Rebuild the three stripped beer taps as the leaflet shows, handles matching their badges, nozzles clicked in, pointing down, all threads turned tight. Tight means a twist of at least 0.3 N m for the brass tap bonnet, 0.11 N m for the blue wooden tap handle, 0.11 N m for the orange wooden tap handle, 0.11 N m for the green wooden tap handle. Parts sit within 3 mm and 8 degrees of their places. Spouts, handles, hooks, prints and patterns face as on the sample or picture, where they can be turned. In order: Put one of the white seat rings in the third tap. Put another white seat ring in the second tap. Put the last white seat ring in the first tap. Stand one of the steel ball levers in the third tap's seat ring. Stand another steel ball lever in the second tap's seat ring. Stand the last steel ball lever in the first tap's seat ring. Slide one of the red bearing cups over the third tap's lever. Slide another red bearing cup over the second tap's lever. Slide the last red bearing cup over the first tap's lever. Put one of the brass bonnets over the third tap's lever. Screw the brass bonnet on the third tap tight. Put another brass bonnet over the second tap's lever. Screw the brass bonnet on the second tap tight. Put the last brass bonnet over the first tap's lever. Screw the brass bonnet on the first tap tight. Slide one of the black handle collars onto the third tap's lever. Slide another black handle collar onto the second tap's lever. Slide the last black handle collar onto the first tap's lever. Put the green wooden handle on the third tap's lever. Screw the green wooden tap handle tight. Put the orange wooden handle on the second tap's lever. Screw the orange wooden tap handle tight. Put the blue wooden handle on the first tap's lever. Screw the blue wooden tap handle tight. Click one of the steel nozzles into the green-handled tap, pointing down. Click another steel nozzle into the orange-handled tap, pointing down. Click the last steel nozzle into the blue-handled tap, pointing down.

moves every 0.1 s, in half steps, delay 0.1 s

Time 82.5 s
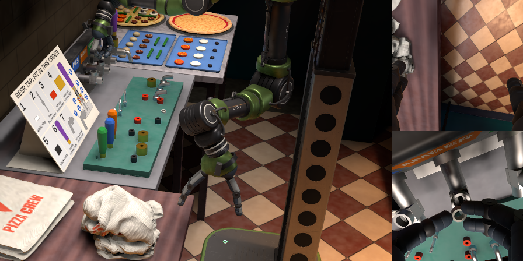C530 R421714756499600497540504592010t500486629i512513630m488513631e510647746 L521721545488598485599510487126t500575645i512426647m488426647e564674623

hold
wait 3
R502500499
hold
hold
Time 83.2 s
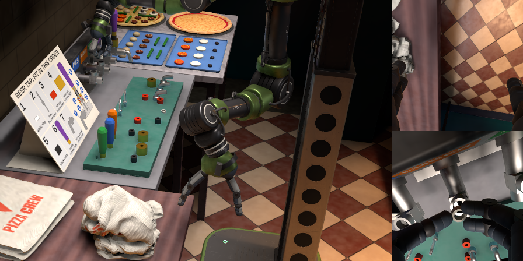C530 R421714756498600497540503592010t500486629i512513630m488513631e510647746 L521721545488598485599510487126t500575645i512426647m488426647e564674623

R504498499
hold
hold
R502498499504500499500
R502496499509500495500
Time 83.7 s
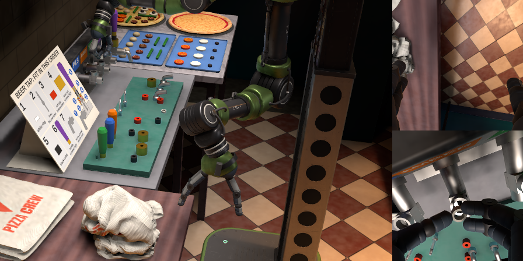C530 R421715756498600497540503592010t500486629i512513630m488513631e510647745 L521721545488598485599510487126t500575645i512426647m488426647e564674623

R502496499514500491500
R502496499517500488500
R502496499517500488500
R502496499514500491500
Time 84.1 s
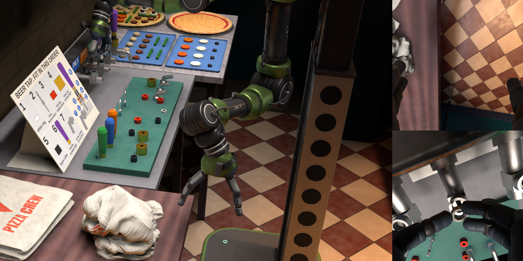C530 R421714756504600505540494592010t500486629i512513630m488513631e508645744 L521721545488598485599510487126t500575645i512426647m488426647e564674623

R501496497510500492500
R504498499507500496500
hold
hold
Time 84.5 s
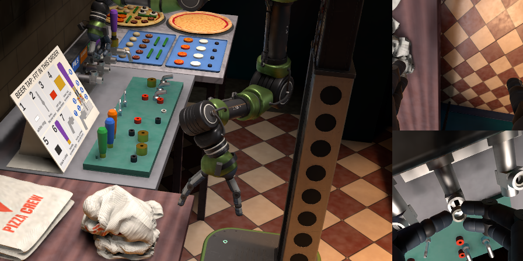C530 R421714756508599511539487591010t500486629i512513630m488513631e506644742 L521721545488598485599510487126t500575645i512426647m488426647e564674623

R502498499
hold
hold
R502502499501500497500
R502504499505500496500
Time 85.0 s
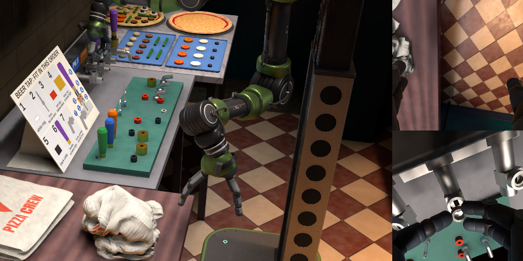C530 R421714756508599512539486591010t500486629i512513630m488513631e506644742 L521721545488598485599510487126t500575645i512426647m488426647e564674623

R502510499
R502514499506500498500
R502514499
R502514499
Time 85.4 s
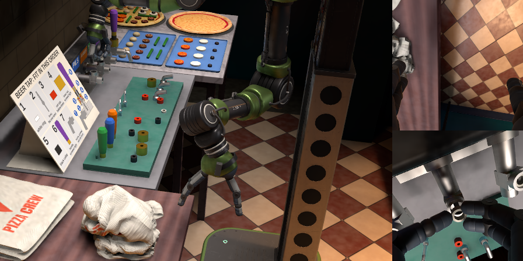C530 R421717756510598515539483590010t500486629i512513630m488513631e505643742 L521721545488598485599510487126t500575645i512426647m488426647e564674623

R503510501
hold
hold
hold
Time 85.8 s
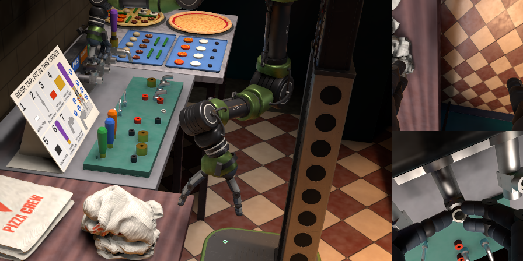C530 R421718757510598515539482590010t500486629i512513630m488513631e504642742 L521721545488598485599510487126t500575645i512426647m488426647e564674623

Rm500500501
Rm500500501
Rt500499500i500501500m500501500
Rt500497500i500503500m500502499
Rt500496500i500504500m500504499
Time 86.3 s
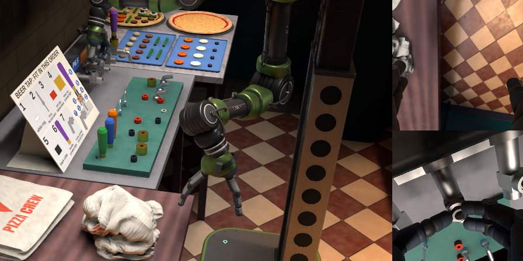C530 R421718757510598515539482590011t500485629i512513630m488514631e504642742 L521721545488598485599510487126t500575645i512426647m488426647e564674623

Rt500495500i500506500m500505500
hold
Rm500503500
hold
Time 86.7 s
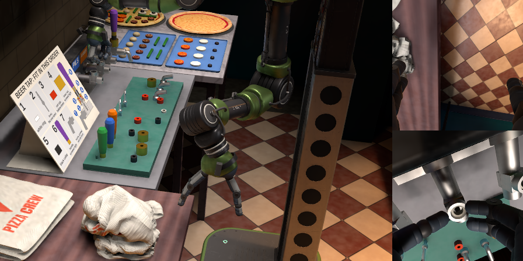C530 R421718757510598515539482590021t500480629i512519630m488518631e504642742 L521721545488598485599510487126t500575645i512426647m488426647e564674623

hold
R504496499
R511492494
R525490486498500501500
R551494469497502503500
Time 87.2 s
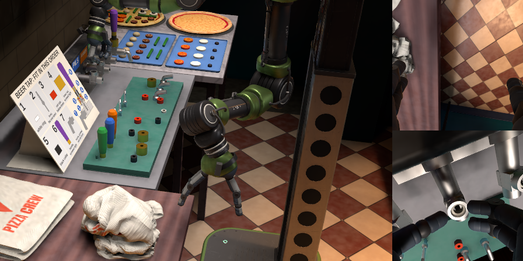C530 R422717756510598515539483590022t500480629i512519630m488519631e506645741 L521721545488598485599510487126t500575645i512426647m488426647e564674623

R575502452493502504500
R597514437491504505500
R609522429491504505500
R614530425491504505500
